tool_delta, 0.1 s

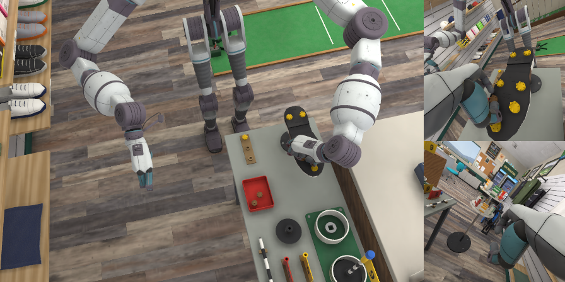R -324 1264 532, 2 93 -37, 16 -37 -91, 13, tips 24 35 134, 26 82 136, 9 54 93. L 218 1321 635, -4 100 2, 82 4 -58, 13, tips 24 -35 134, 26 -82 136, 9 -54 93. Base. Camera 2255, -7 88 48, 100 8 0

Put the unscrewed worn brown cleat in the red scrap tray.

R500500500500500500501t500500500i500499500m500500500 L500500500500500500495t499496500i500505500m500500500 B500500500
